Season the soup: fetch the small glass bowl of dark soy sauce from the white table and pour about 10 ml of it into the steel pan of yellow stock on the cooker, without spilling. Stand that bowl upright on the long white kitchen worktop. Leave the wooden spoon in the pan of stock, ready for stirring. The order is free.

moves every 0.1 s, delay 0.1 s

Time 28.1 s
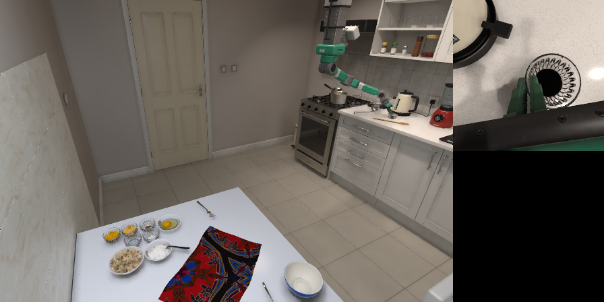C526 R906695841554581480488484402007e796618877

hold
hold
hold
hold
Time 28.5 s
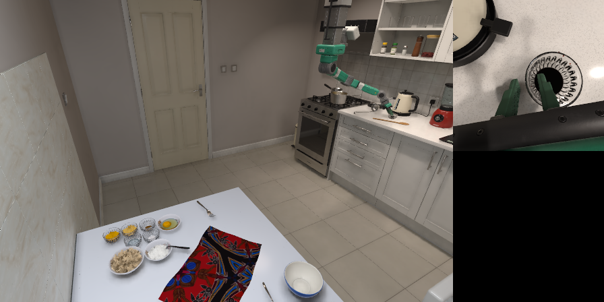C526 R906696841554582481488485402030e796618876

R499497500
R498492501
R497483502
R494475502
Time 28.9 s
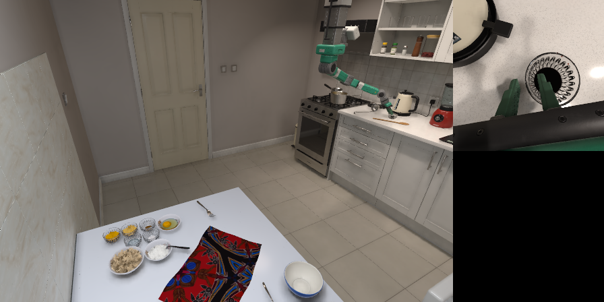C526 R905693841554582481488485402030e796618877

R488468500500502500500e492483523
R482464499501504500500
R472475493502509499500
R464492486504514499500
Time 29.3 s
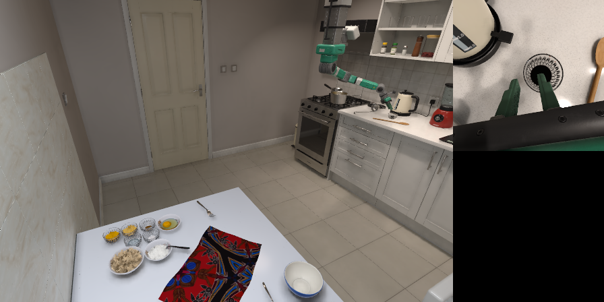C526 R900680841554582480484486402030e793611887

R459502483505517499500
R460504482504518499504
R459505482504518499500e484497517
R460506482504517498508e485496515
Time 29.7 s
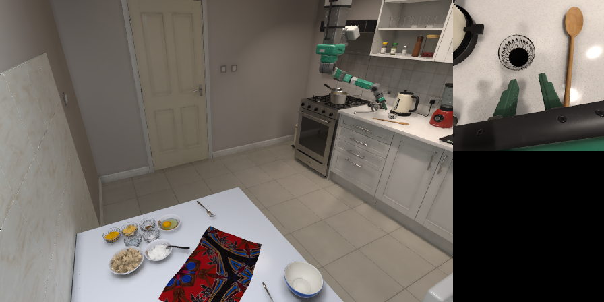C526 R883680834550582473461493408034e784610896

R465505485503515498500
R471504488503512499503
R480502491502509499500
R487501494501506499500e499492504
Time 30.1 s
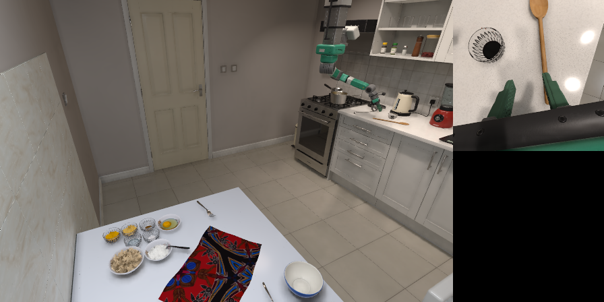C526 R868682828547582467443500418045e778609902

R493501497e502491502
Re503495500
hold
hold
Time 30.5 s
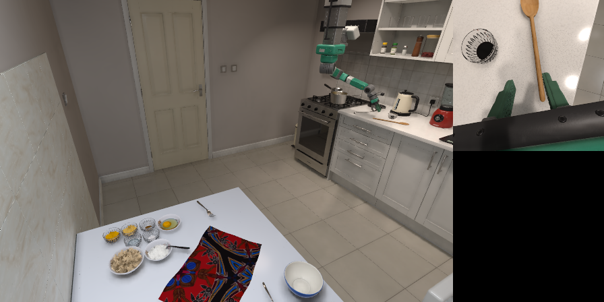C526 R867682828546582467441500419045e779607903

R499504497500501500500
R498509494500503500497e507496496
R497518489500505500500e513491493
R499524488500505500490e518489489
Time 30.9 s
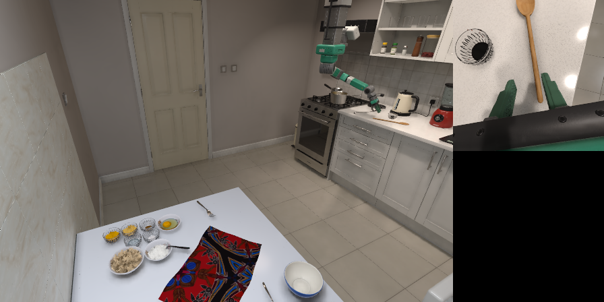C526 R866686825545582465438500422042e781605901

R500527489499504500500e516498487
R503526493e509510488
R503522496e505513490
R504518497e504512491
